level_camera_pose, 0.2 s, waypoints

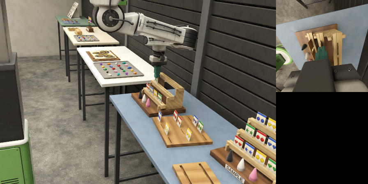R 142 520 1528, 0 100 0, 94 0 35, 1. Base. Camera 671, 2 38 92, 100 -5 0
R535630632500600500594500535001 B500500500

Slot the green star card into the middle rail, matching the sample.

R535630632500600501594500535014
